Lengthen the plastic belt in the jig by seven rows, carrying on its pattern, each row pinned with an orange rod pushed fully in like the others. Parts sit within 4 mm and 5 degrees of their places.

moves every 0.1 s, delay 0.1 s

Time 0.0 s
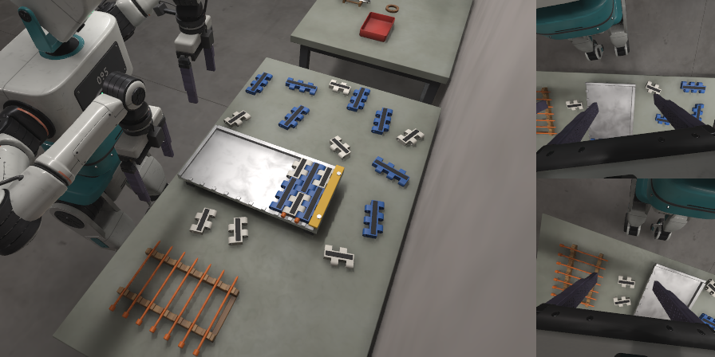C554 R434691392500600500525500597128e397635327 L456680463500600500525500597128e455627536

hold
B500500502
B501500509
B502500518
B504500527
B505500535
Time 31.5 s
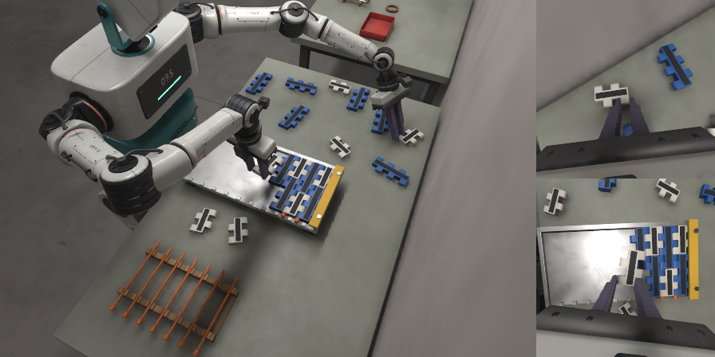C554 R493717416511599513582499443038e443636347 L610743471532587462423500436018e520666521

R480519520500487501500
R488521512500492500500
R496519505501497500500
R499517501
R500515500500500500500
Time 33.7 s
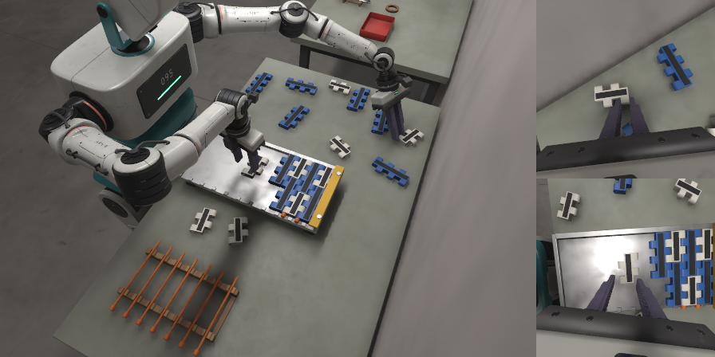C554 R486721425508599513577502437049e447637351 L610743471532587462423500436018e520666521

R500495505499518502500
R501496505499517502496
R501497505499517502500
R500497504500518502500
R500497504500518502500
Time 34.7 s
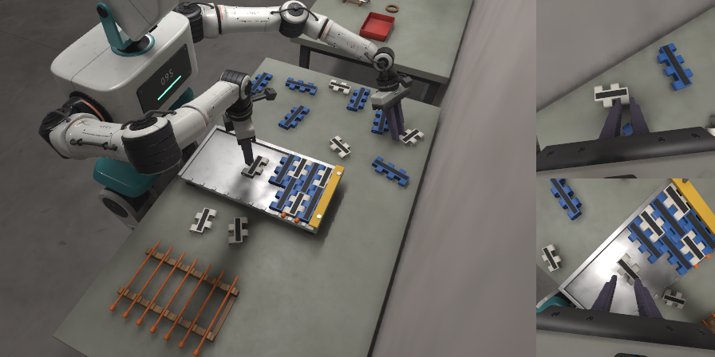C554 R486717431506600504516503401040e451628363 L610743471532587462423500436018e520666521

R500498504500518502500
R500498504499517502500
R501499505499517501500
R500500505499517501496
R500501504499517502500
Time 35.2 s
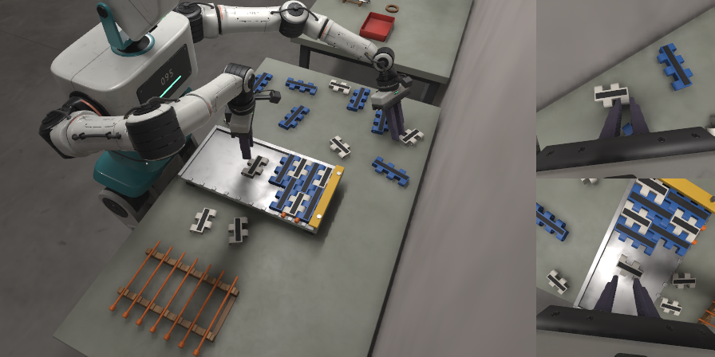C554 R486716433504600501486502401031e452626367 L610743471532587462423500436018e520666521

R501502504500517502500
R501505504500516502500
R500508504499513502500
R500509503500507501500
R500509501500502500497
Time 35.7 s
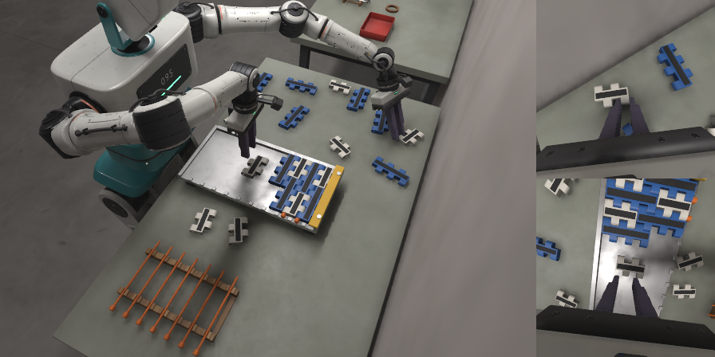C554 R487719435500600500458500409031e454625372 L610743471532587462423500436018e520666521

R500506499500501500497
R500502500500500500497
hold
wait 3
R500507500500499500500
R500515501500498500500
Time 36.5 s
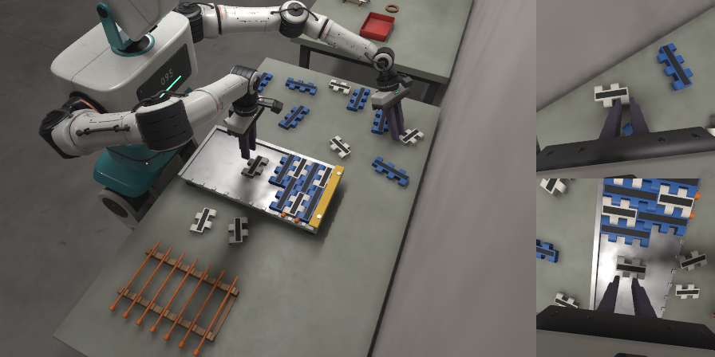C554 R487721435500600500457500409028e455626373 L610743471532587462423500436018e520666521

R500520501
R500520500
R500516500
R500510500
R500505500
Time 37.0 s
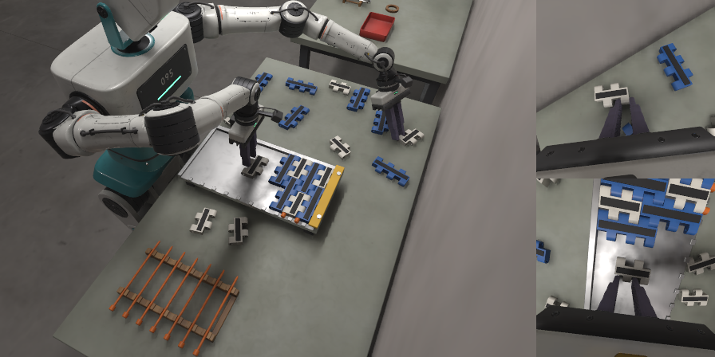C554 R487731435500600500459500409028e458631374 L610743471532587462423500436018e520666521

hold
hold
R500500500500500500472
hold
hold
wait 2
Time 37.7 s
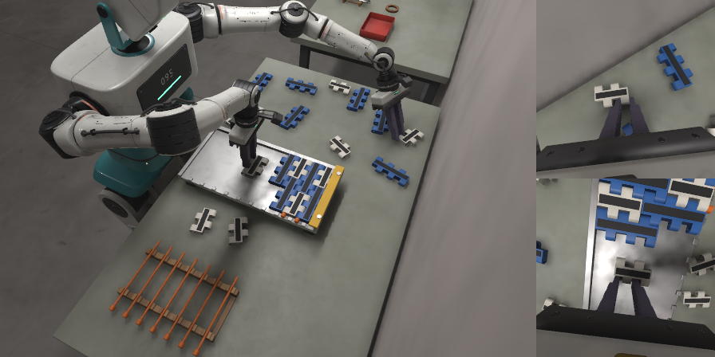C554 R487731435500600500459500409019e458632374 L610743471532587462423500436018e520666521

hold
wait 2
R501492498
R503483493
R508478481
R513479468500501500500
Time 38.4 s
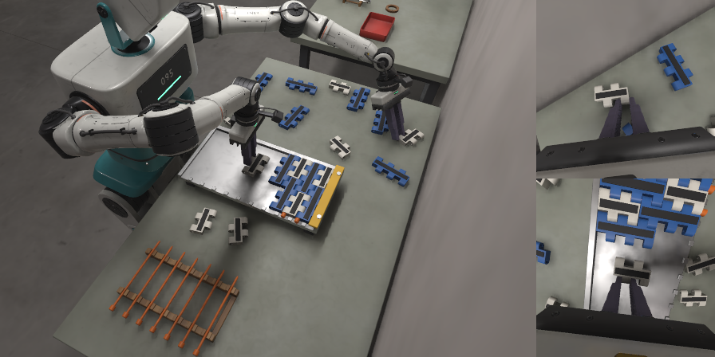C554 R487728434500600500459500409018e457630372 L610743471532586462423500436018e520666521

R516483460
R517490457
R514500463
R511508474499501500500
R506511486e499503497
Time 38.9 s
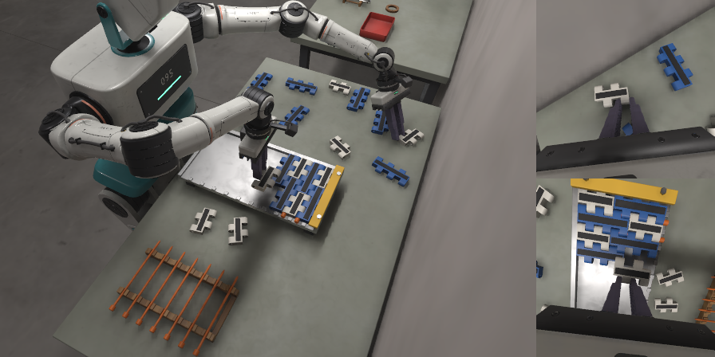C554 R496721413500600500458500409018e450631358 L610743471532587462423500436018e520666521

R502510496
R500506500
hold
hold
hold
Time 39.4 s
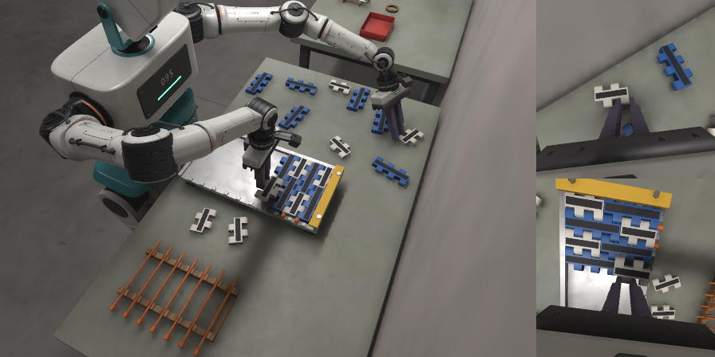C554 R497725411500600500457500410018e450631359 L610743471532587462423500436018e520666521

hold
R500502499
R501505498
R501508498
R502510498
R502510499
R501512499
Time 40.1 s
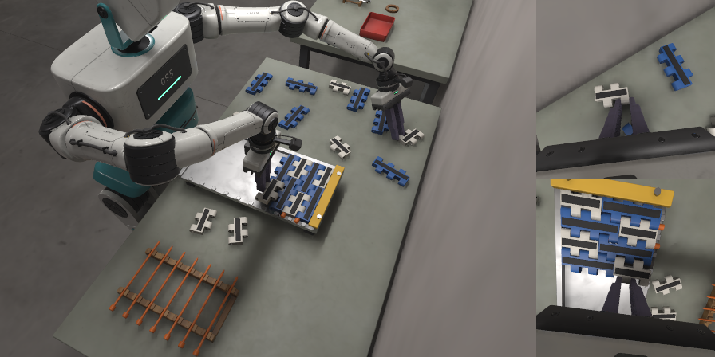C554 R498728410501600500457500410018e450633358 L610742471532586462423501436018e520666521

R501513499
R501513499499499502510
R501510500499499501500
hold
hold
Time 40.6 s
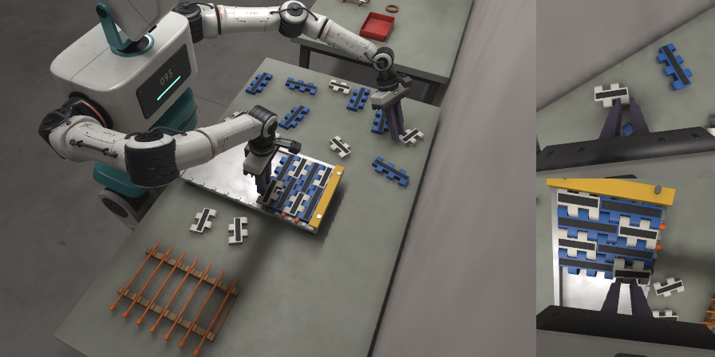C554 R498730410501600500457501410020e451634358 L610742471532586462423501436018e520666521

hold
hold
hold
hold
R502500502
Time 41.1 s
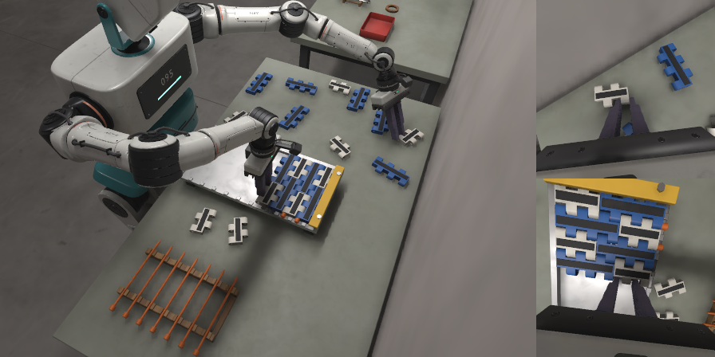C554 R498732410500600500458500409029e452635359 L610743471532587462423500436018e520666521

R503500505
hold
hold
R500500502501500500500
R500500501
R500500499
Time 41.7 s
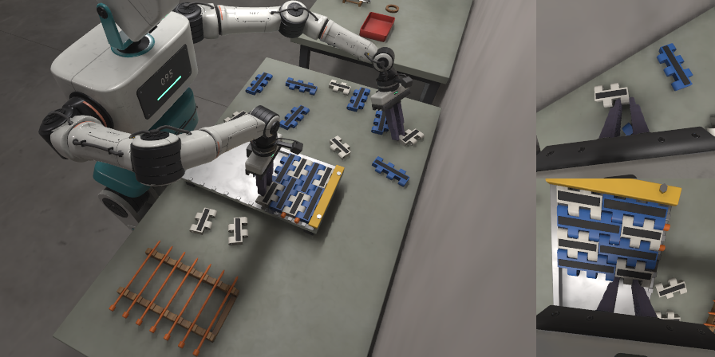C554 R499732411500600499457499409028e452635360 L610743471532587462423500436018e520666521

R499500498
R498500498
hold
R500500499
hold
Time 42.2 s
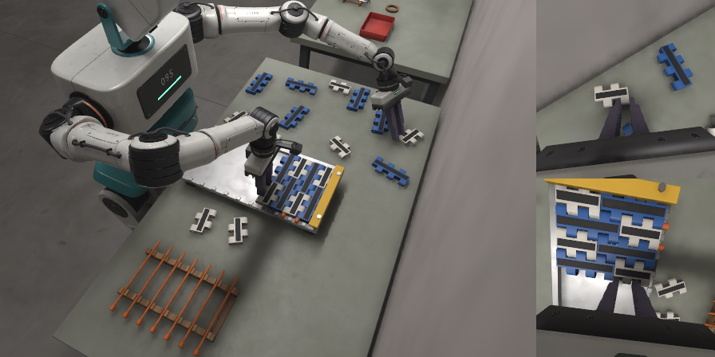C554 R498732410500600500458500409029e452635359 L610743471532587462423500436018e520666521

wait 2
R500492500 L497492499
R500483498500499500500 L492484498500499500500
R496479490500496500500 L481480494500498500500
R492479480500491500500 L468480490500497501500
R488485470500486500500 L457483486500496501500e489472530
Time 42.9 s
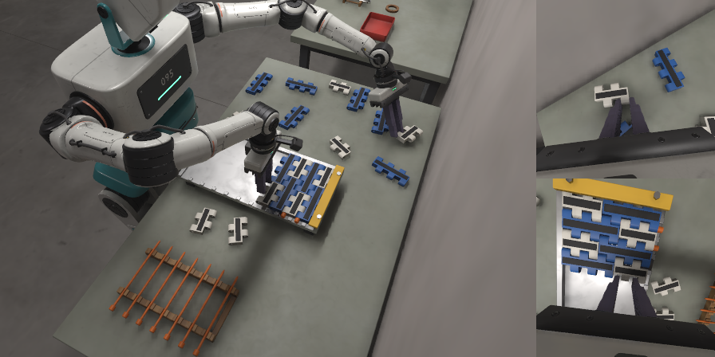C554 R498726408500600500460500408029e449632357 L606737470533587462424501435018e518661528

R486493462500484500500 L451488485499495501500e488472526
R485499459500483501500 L448492484499495501500e489479521
R485501459500482501497 L447493484500495501500e490491519
R485502459499482500500 L448493484500495501500e493496513
R485502459499482500500 L449493483500494501500
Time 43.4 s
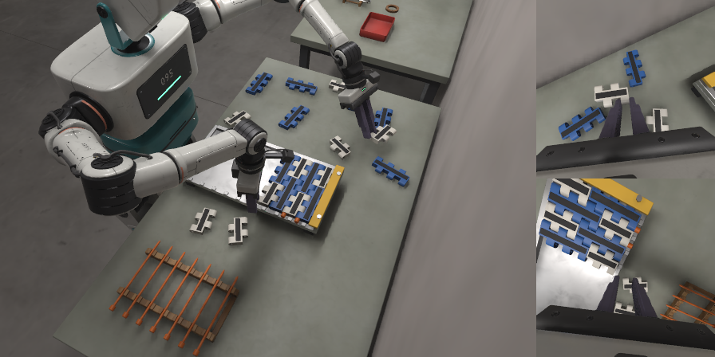C554 R491722388500600501490501401029e435632342 L580730461537586465431501428018e512649542

R486501459500482500500 L449493483500494501500
R486501460500482501500 L449493484500495501500
R485501460499482501500e472505485 L449492484500495501500
R485501459499482500500e471505487 L449493484500494501500
R485502459500482500500e471508488 L449492484500494500500
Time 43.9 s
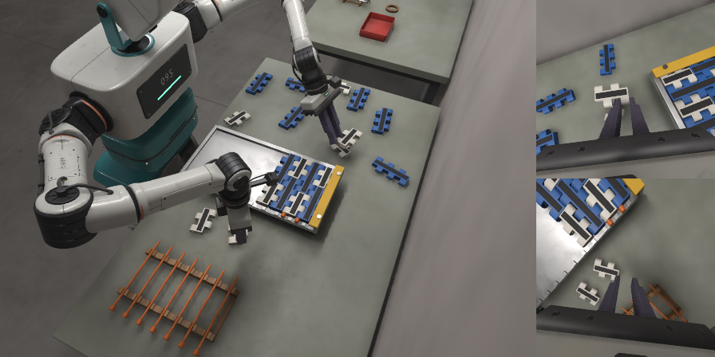C554 R482722363500600500528500404026e415637329 L549726451540586469440500420018e511645542

R485502459500482500500e471509489 L449492483500495500500
R486501459499482500500 L449493484500495501500
R486501459499482501497 L449493484500494501500e510487462
R485502460500482501500 L449493484501494501500e509484453
R485502460500482500500 L449493484501495501500e506485448
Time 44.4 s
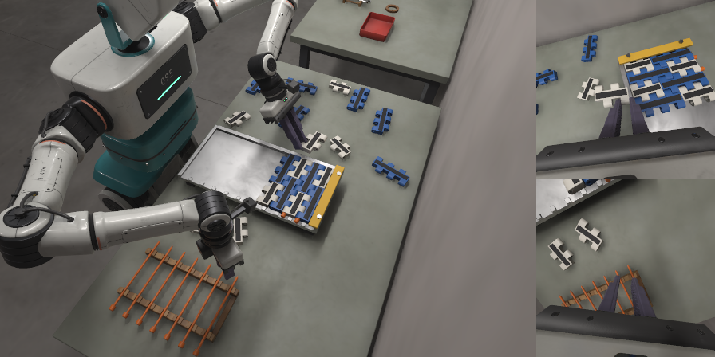C554 R474723340500600500559500419026e401642324 L520721442543586474449500414018e516638523

R485501459499482500500 L451494484500495500500e503488445
R486501459499482500500 L454497486499495500500e499491444
R486503459500482500500 L462503489500496501500
R485505460500482500500 L472508491500497501500
R487507465499484500500 L485511494
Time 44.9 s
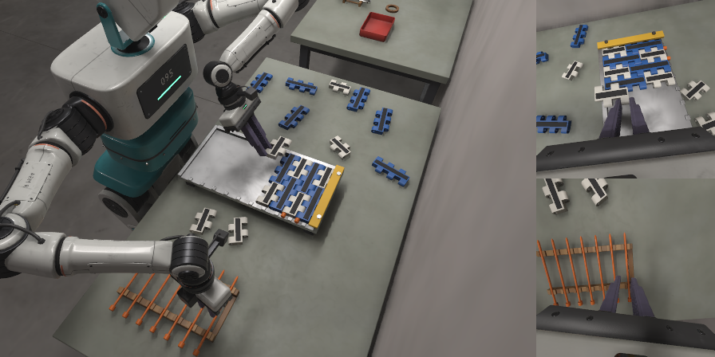C554 R467724320500600501581500441023e392646322 L498720435545586478456500410018e517634500

R490511472499487500500 L495511498
R495512484499493500500
R498511494499497500500 L500502500
R499507499
hold
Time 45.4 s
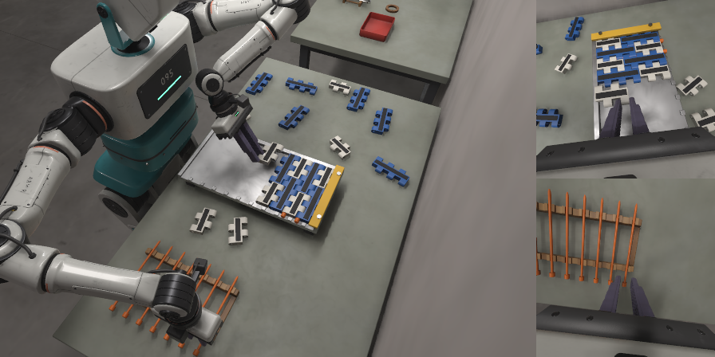C554 R462730307500600500591500458023e389649321 L494724433545587478457500410018e517637493

hold
L504502499
L508504498
L510506497
L509506497
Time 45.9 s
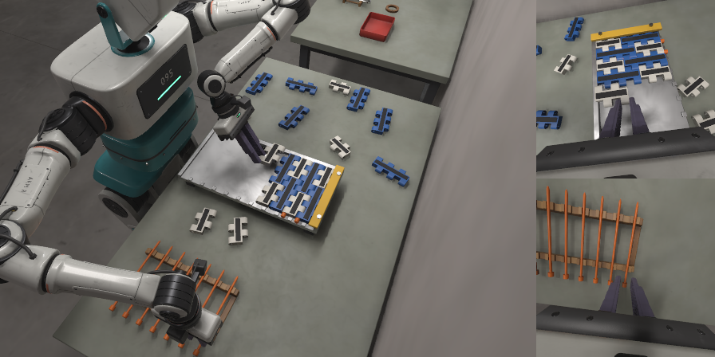C554 R462730307500600500591499458023e389650321 L496725433545587478457500410018e517638494

L505504498
L502503499
L500501499
L500500499
L500501499
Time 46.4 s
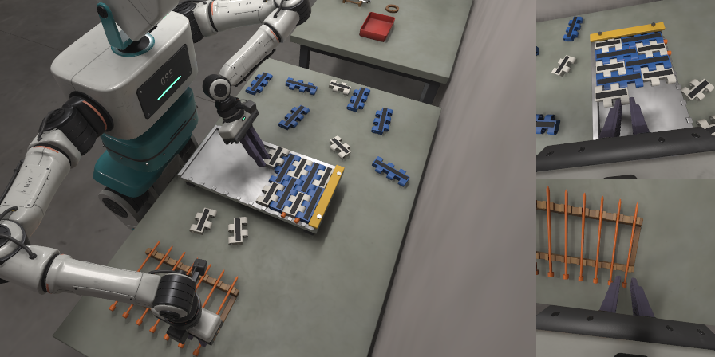C554 R462730307500600500591499458023e389650321 L498727432545587478457500410018e518639495

L500502499
L500505500
L500507500
L500507500
L500505500500500500511
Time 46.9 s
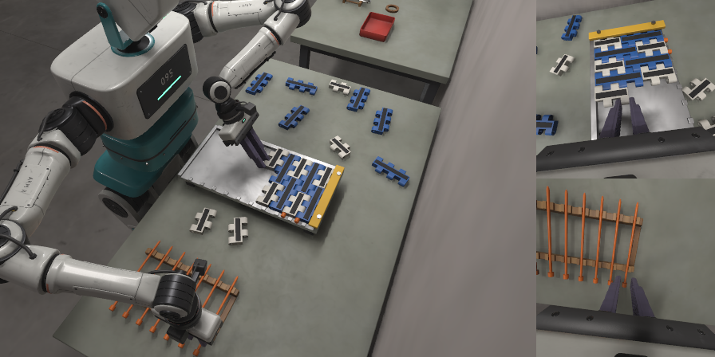C554 R462730307500600500591499458023e389650321 L498729431545587478457500410018e518641494

hold
hold
hold
hold
hold
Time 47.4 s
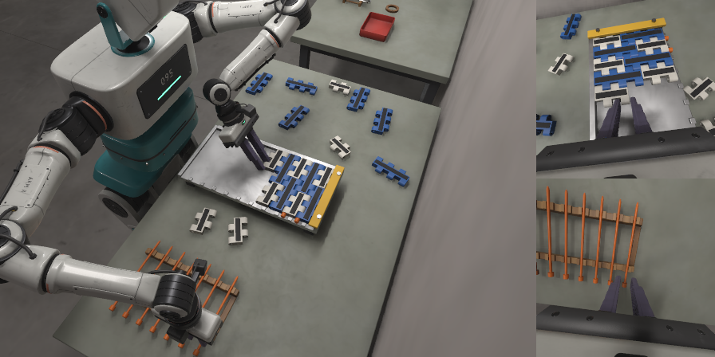C554 R462730307500600500591499458023e389650321 L498730431545586478457500410029e518642493

hold
hold
R500508499 L500492500e497492500
R500515498500499500500 L502484501500500500503
R499519499 L512479502501501501500
R499519500 L524479504502502502505
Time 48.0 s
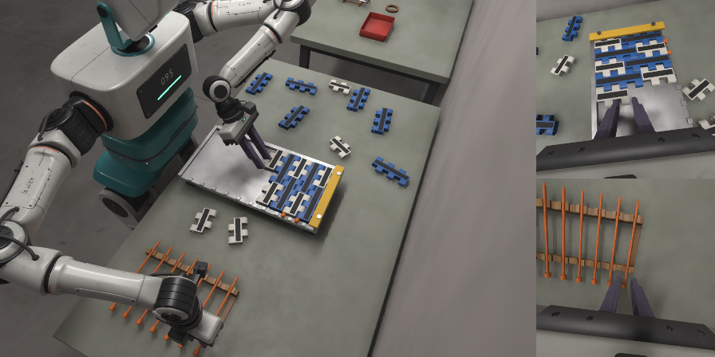C554 R462733307500600500591500458023e390650321 L498727432545587478457500410029e517639495

R500515500 L537487506502502504500
R500510500500500500477 L546497507503503505503
R500506500 L550502509503504505500e499506540
L550504509503504504504e498505531
L550503508503504504500e498506522
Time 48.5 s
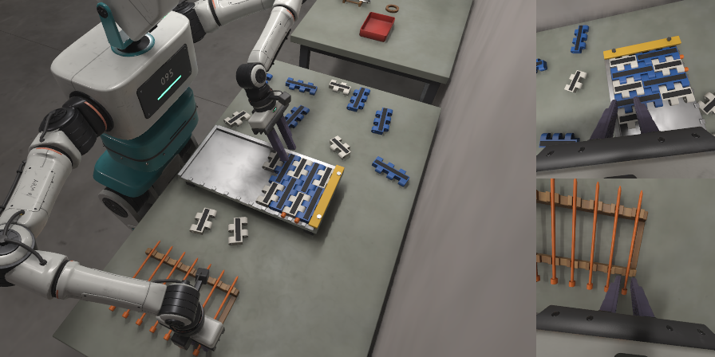C554 R462741307500600500591500459023e391653321 L522722436536591481452501412042e517638519

Re502496500 L551504508503504505503e499508516
L551504509503504505500
L550504509503505504504
L550504508503505504500
R500499500 L550504508503504504503
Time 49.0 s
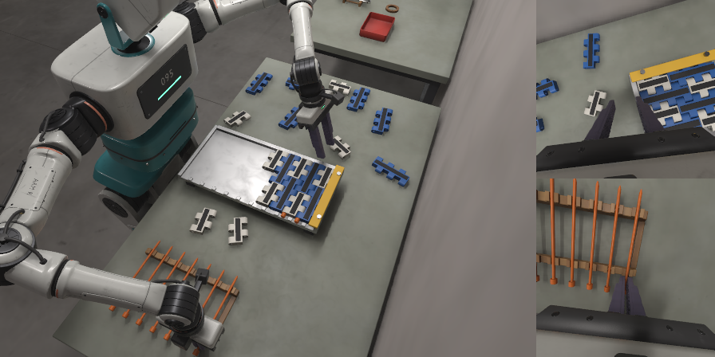C554 R462741307500600500591500458005e391652321 L547724440527595483446500416049e517642524

R500493500 L550504508503504504500
R501486502 L550504508503504504503
R504482510 L547506508503504503500
R509480519 L544508507503503502500
R515486529 L535511504502502502500
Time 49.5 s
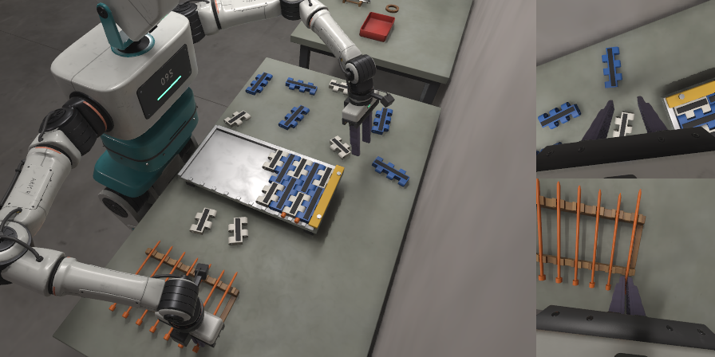C554 R463735309501600500591499459004e391650321 L574726445516598487439499421055e520649515

R519493537 L524514502502502501500
R520498542501501501500 L514513500
R520500543e523493503 L505510499
R521500543e526490505 L501506500
R521500542500500499500e527492506
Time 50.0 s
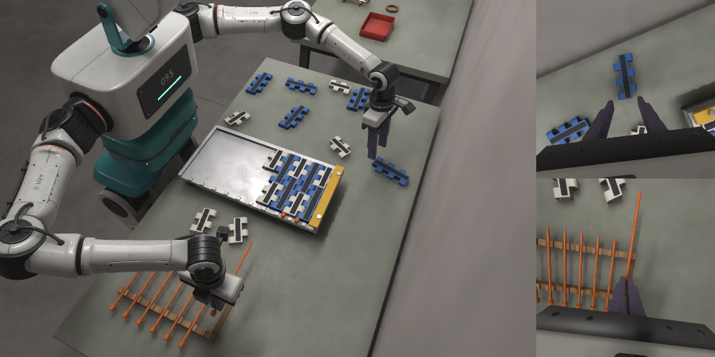C554 R473731329499600500591501458004e400647323 L586733446513599489437500422055e521656503

R518500537 L501500500500500500500
R515500531
R511500523
R508500516
R504500508
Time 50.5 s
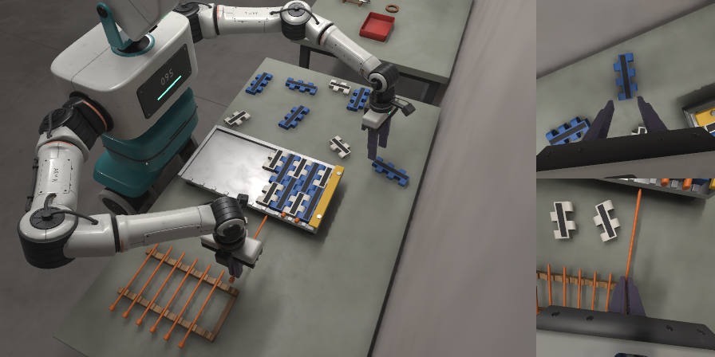C554 R482731348500600499591500458004e412644326 L586733446513598489437500422055e521656503

hold
hold
R501500501 L501507499
R503500503 L502515499
R504500506 L502521498
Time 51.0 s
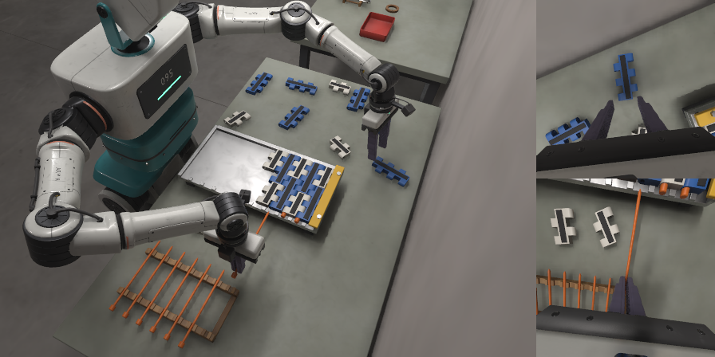C554 R483731350500600500591500458004e414644326 L586734446514598489437500422055e521657503

R505499509 L503520498
R505499510 L502516498
R504500509 L501510499
R502501506
R501500503 L501501500
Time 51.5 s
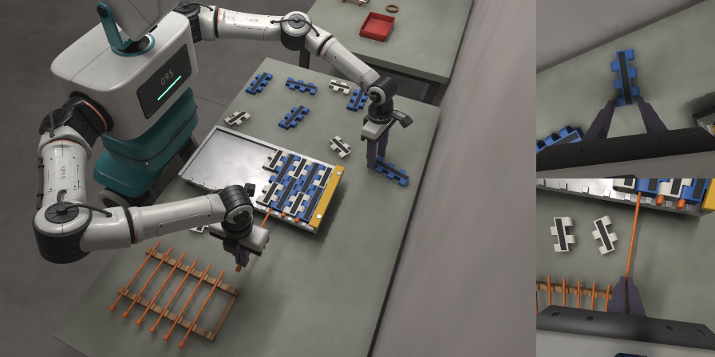C554 R485731354500600500591500458004e418643328 L587744445513599489437500422055e521662499

hold
L500500499500500500460
L499500500500500500460
L500500500500500500460
hold
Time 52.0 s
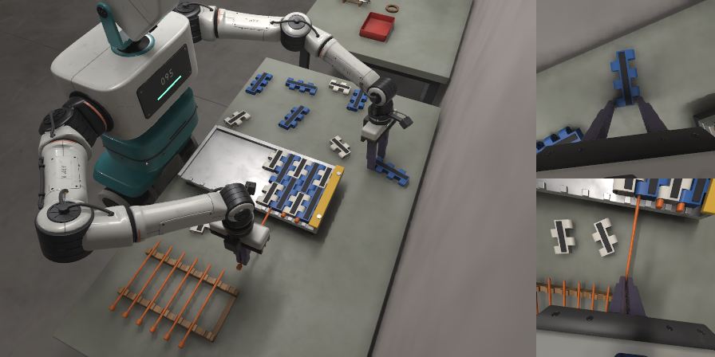C554 R485731355500600500591500458004e418643328 L587744445513598489437500422055e521662499

L500500500500500500460
L499500500500500500490
L500500500500500500490
L500500500500500500490
hold
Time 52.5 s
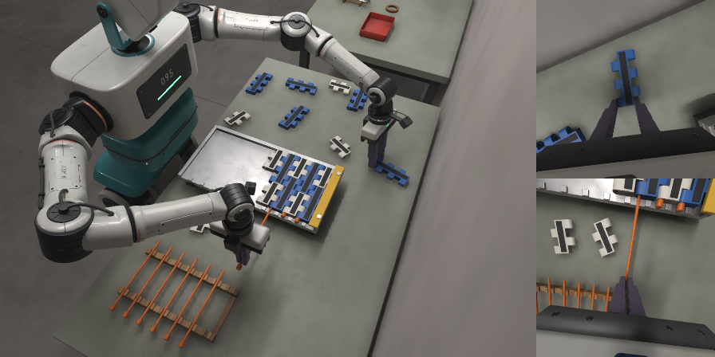C554 R485731355500600500591500458004e418643328 L587744445514598489437500422038e521662499

hold
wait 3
R503500506
R507500513
R510500521
R513500527
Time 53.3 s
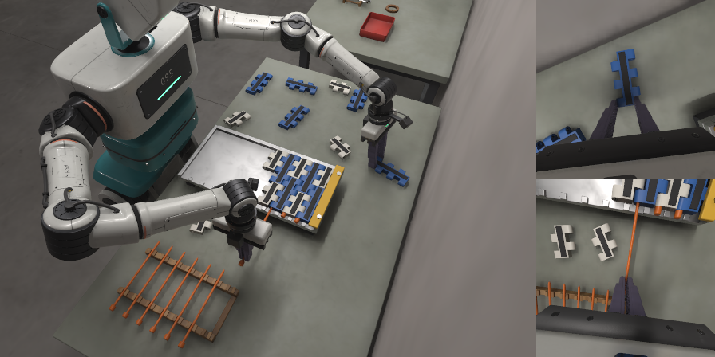C554 R487731359500600500591500458004e420643329 L587744445514598489437500422038e521662499

R514500529e523495513
R515500530
R515500530
R514500530
R514500529
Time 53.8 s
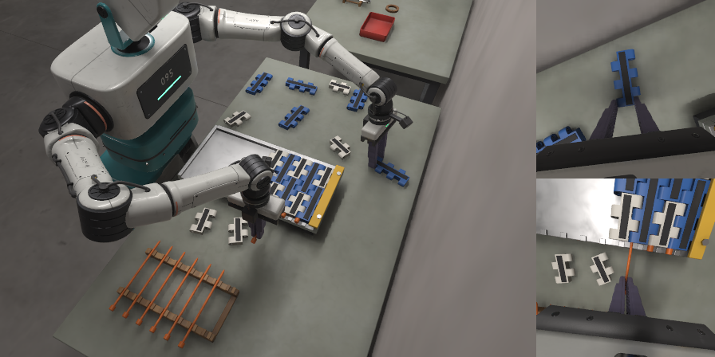C554 R495731375500600500591500458004e433642336 L587744445514598489437500422038e521662499

R514500528
R511500523
R508500516500500500515
R504500508
hold
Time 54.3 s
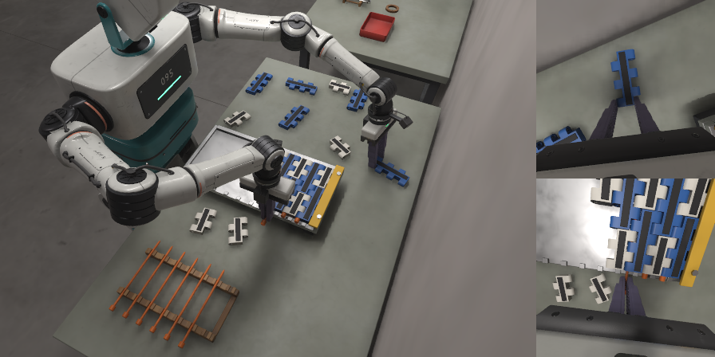C554 R501731388499600500591500458004e443642344 L587744445514598489437500422038e521662499

R500500500
hold
hold
R500500499
R497500495
R494500489
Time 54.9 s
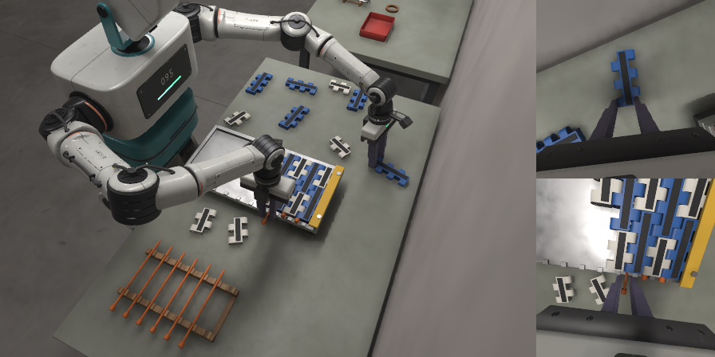C554 R501731388500600500591500458019e443642345 L587744445514598489437500422038e521662499

R492499482
R490499479e484496488
R491499481
R493499486
R496500493
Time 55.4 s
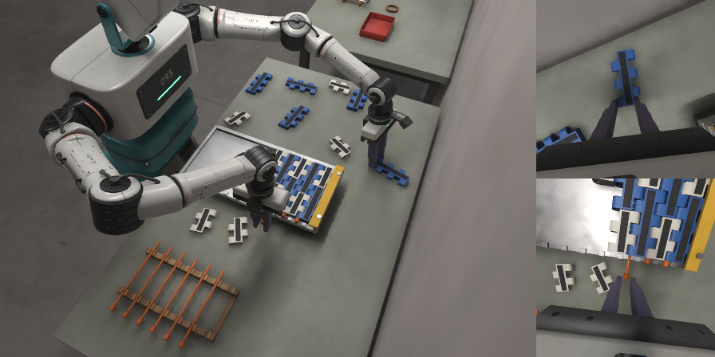C554 R496731379500600500591500458019e436641339 L587744445514598489437500422038e521662499

R499500498500500500500
hold
hold
R500500500500500500480 L500492500
L500482500
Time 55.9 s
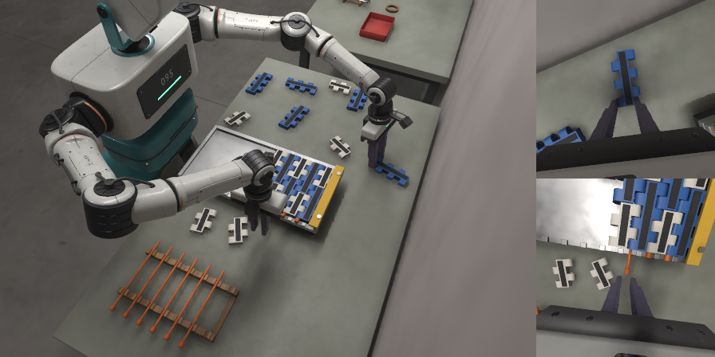C554 R495731377500600500591500458019e435642338 L587744445514598489437500422038e521662499

L498471500500501500500
L493465500500502500500
L485463499500505500500e499473517
R500500501 L475466499500510501500e497475524
R503500506 L464476499500514501500e497482529
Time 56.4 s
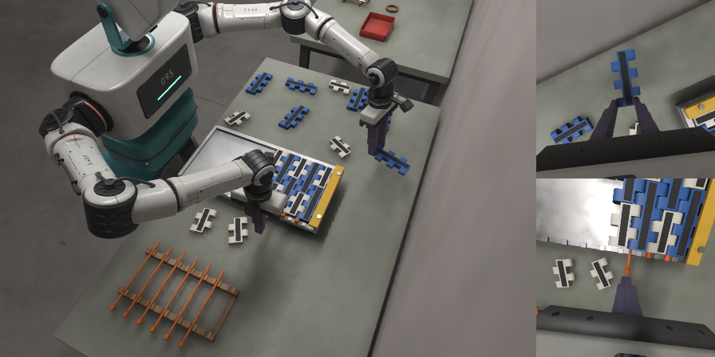C554 R496731377500600500591500458000e435641338 L582726445514598488432501426038e521653505

R506500512 L456487499500516501500e496487531
R509500518 L453494498500518501500
R510500521 L452498498500519501500
R509500519 L452500498500518501500
R507500515 L452500498500518501500
